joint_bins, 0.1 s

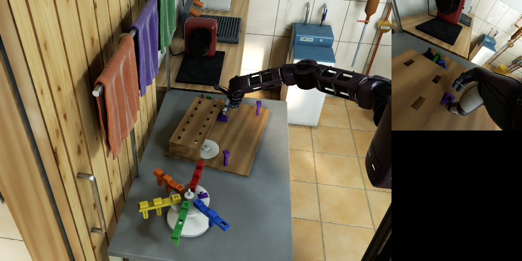R joints 75 48 -103 47 65 -62 121, 572 -488 69, 28 10 -95, -18 -97 -16, 31, tips 13 18 104, 20 61 105, 5 61 106, -9 34 56, -18 33 50. Torso joints 751. Base. Camera 511 864 1093, 11 -76 -65, -99 -15 2

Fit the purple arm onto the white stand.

127 128 128 128 127 129 129 99 128 128 128 128 128 128 128 128 128 128 128 128 128 128 128 128 128 128 128
